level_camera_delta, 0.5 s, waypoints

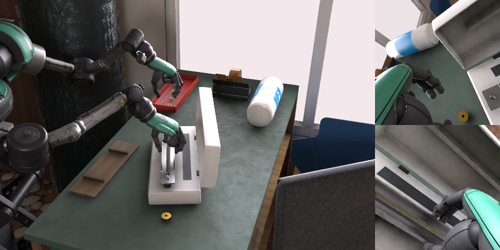R -65 769 1171, 1 100 0, 100 -1 3, 34, tips 15 22 124, 24 71 126, 6 71 125, -10 43 56, -22 42 51. L -78 692 1402, -1 100 -1, -99 -1 -16, 41, tips 15 -19 124, 24 -75 126, 6 -75 125, -10 -40 66, -21 -39 60. Base. Camera 847, 0 50 86, 100 1 0

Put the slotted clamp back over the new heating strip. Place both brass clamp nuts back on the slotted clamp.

R500504500500500500501t500499500i500501500m500501500r500500500l500500500 L500500500500500500501t500500500i500500500m500500500r500500500l500500500 B500500500
